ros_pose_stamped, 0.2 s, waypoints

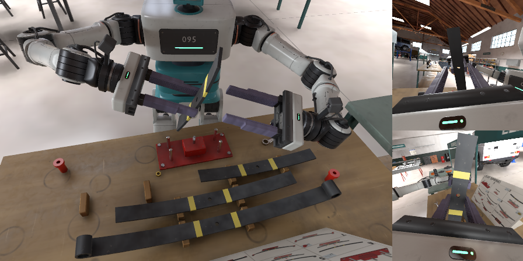R 526 1 381, 9 95 -30, 94 -18 -27, 44. L 547 83 391, -13 -96 25, -94 20 28, 62. Base. Camera 930 -21 743, -66 5 -75, 4 100 3
right_pose: {position: {x: 0.5260, y: 0.0009, z: 0.3811}, orientation: {x: -0.671, y: -0.450, z: -0.375, w: 0.455}}
right_gripper: {position: 0.0445}
left_pose: {position: {x: 0.5468, y: 0.0826, z: 0.3911}, orientation: {x: 0.466, y: -0.398, z: 0.430, w: 0.663}}
left_gripper: {position: 0.0625}
base: {forward: 0.0000, left: 0.0000, turn_left: 0.000}

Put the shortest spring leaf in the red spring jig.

right_pose: {position: {x: 0.5255, y: 0.0006, z: 0.3827}, orientation: {x: -0.669, y: -0.449, z: -0.377, w: 0.457}}
right_gripper: {position: 0.0345}
left_pose: {position: {x: 0.5462, y: 0.0824, z: 0.3915}, orientation: {x: 0.466, y: -0.398, z: 0.430, w: 0.663}}
base: {forward: 0.0000, left: 0.0000, turn_left: 0.017}
